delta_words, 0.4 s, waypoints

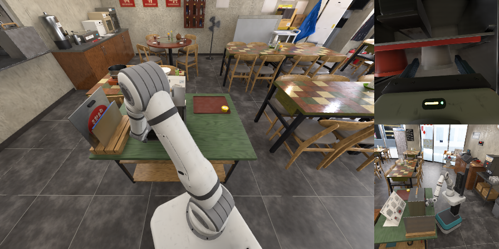R -229 562 613, 5 42 90, -100 1 5, 93. Base. Head -25 45. Camera 713, 0 71 71, 100 0 0

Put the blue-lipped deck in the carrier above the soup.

R left 10 up 23 near 104 tipnear 1 B500500500 E501500
